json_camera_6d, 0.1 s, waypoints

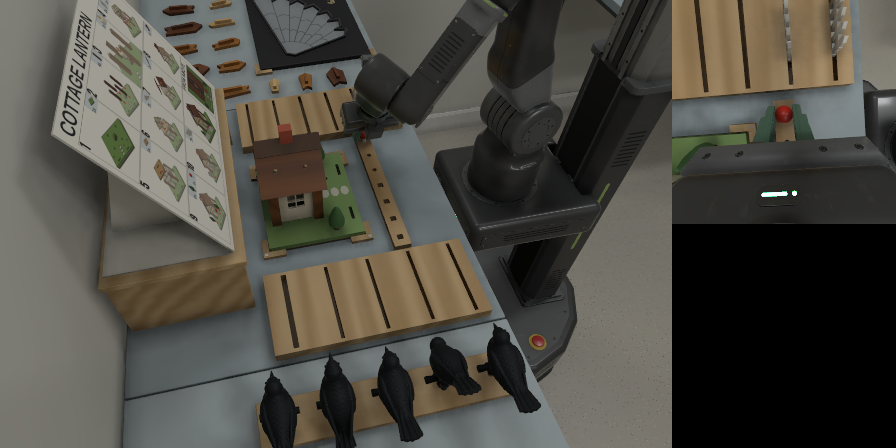R 60 -192 1098, -8 24 97, 98 -18 12, 23. Base. Camera 763, -2 -63 -77
{"arm": {"position": [0.060, -0.192, 1.098], "rotation": [-0.201, -0.955, 0.216, 0.976, -0.177, 0.123], "gripper": 0.023}, "base": [0.000, 0.000, 0.000]}

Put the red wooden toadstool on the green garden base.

{"arm": {"position": [0.057, -0.200, 1.069], "rotation": [-0.331, -0.923, 0.194, 0.932, -0.289, 0.217], "gripper": 0.000}, "base": [0.000, 0.000, -0.001]}
